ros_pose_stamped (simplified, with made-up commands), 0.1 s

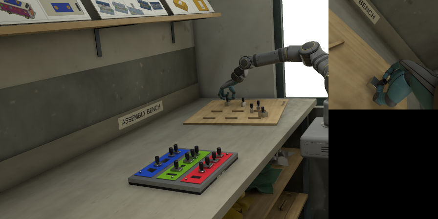R 620 -247 36, 3 0 -100, 100 0 3, 10, tips 14 24 91, 14 55 91, 5 37 62. Base. Camera -131 1539 433, 52 -83 -21, -85 -51 -10
pose: {position: {x: 0.6198, y: -0.2474, z: 0.0361}, orientation: {x: 0.705, y: 0.709, z: 0.009, w: 0.010}}
gripper: {position: 0.0099}
thumb: {thumb_x: 0.0141, thumb_y: 0.0235, thumb_z: 0.0905}
index: {index_x: 0.0145, index_y: 0.0554, index_z: 0.0914}
middle: {middle_x: 0.0053, middle_y: 0.0367, middle_z: 0.0620}
base: {forward: 0.0000, left: 0.0000, turn_left: 0.000}

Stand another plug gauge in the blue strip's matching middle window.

pose: {position: {x: 0.6199, y: -0.2474, z: 0.0363}, orientation: {x: 0.705, y: 0.709, z: 0.009, w: 0.010}}
gripper: {position: 0.0050}
thumb: {thumb_x: 0.0149, thumb_y: 0.0265, thumb_z: 0.0905}
index: {index_x: 0.0154, index_y: 0.0504, index_z: 0.0914}
middle: {middle_x: 0.0053, middle_y: 0.0370, middle_z: 0.0614}
